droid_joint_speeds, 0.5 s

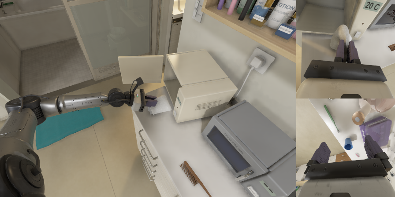R joints 14 109 -10 115 108 -86 138, 360 -506 295, 0 0 -100, 88 -47 0, 94. L joints 1 65 -18 111 -86 15 -34, 506 354 94, 78 -55 -31, -57 -82 2, 12. Torso joints 561. Base. Head 49 52. Camera 210 57 644, 41 47 -78, 75 -66 0

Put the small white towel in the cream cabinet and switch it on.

[0.00, 0.00, 0.00, 0.00, 0.00, 0.00, 0.00, 0.00, 0.09, -0.60, 0.63, -0.57, 0.86, 0.81, -1.23, 0.93, 0.000, 0.000, 0.000, 0.000, 0.00, 0.00]
